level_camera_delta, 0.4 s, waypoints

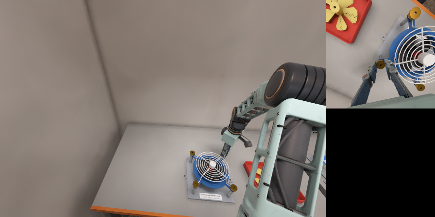R 349 653 469, 0 100 0, -74 0 -67, 27. Base. Camera 1574, 0 58 81, 100 0 0

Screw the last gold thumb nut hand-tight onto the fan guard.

R500504500500612499493 B500500500
